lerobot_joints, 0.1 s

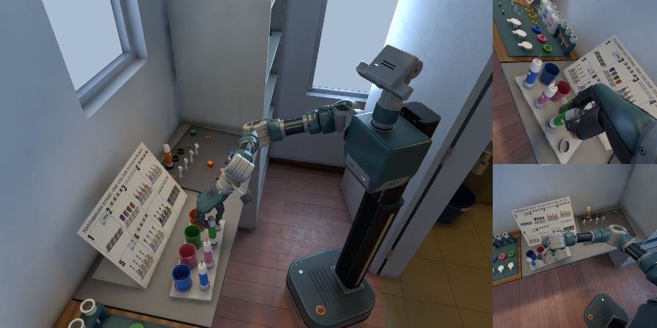R joints 69 25 -63 95 40 -87 54, 624 -12 154, 0 0 -100, 100 6 0, 18, tips 16 29 124, 24 62 126, 6 61 125, -10 43 56, -22 42 51. Torso joints 714. Base. Camera 749 643 1002, -26 -70 -66, -94 33 2
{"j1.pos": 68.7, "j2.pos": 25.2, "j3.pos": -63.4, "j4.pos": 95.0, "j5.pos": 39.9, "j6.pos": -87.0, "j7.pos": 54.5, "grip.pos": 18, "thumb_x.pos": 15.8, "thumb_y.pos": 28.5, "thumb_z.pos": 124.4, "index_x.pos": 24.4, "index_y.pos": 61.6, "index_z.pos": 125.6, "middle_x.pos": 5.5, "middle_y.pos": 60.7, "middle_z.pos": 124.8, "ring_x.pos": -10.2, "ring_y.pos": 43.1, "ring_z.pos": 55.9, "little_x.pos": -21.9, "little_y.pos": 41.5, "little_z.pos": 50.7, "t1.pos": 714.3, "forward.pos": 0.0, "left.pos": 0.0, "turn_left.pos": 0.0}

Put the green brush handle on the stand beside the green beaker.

{"j1.pos": 68.7, "j2.pos": 25.1, "j3.pos": -63.8, "j4.pos": 95.0, "j5.pos": 39.5, "j6.pos": -87.2, "j7.pos": 54.4, "grip.pos": 3, "thumb_x.pos": 19.1, "thumb_y.pos": 52.6, "thumb_z.pos": 116.3, "index_x.pos": 21.5, "index_y.pos": 46.7, "index_z.pos": 119.9, "middle_x.pos": 5.9, "middle_y.pos": 51.4, "middle_z.pos": 120.7, "ring_x.pos": -10.7, "ring_y.pos": 42.5, "ring_z.pos": 55.7, "little_x.pos": -21.4, "little_y.pos": 41.1, "little_z.pos": 51.4, "t1.pos": 714.3, "forward.pos": 0.0, "left.pos": 0.3, "turn_left.pos": 0.0}
